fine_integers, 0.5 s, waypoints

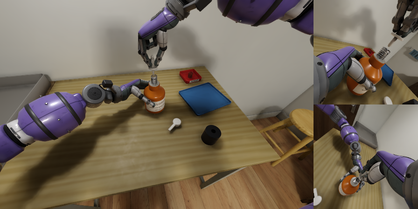R 532 -101 216, 0 0 -100, 34 94 1, 4, tips 15 36 124, 24 55 125, 6 55 126, -10 43 56. L 536 -103 68, -36 -84 -40, -92 40 -1, 79, tips 16 6 125, 22 -87 126, 5 -88 126, -12 -87 122. Base. Head -15 48. Camera 183 -20 412, 64 -17 -74, -26 -97 0
53223,-10053,21640,5421,30934,80,394,1523,3632,12438,2381,5503,12549,634,5549,12570,-1012,4334,5593,53579,-10333,6791,11294,-17318,7459,7860,1581,641,12465,2150,-8670,12603,470,-8766,12575,-1163,-8735,12203,0,0,0,-2608,8407

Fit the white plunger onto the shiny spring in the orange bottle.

53039,-10277,20678,5403,30881,315,0,1619,5107,11945,2226,4843,12314,580,4756,12180,-1011,4342,5596,53527,-10335,6459,11331,-17278,7353,6383,1540,-2044,12758,2001,-6672,12463,422,-7751,12403,-1190,-8305,12177,-4,-2,0,-2608,8407
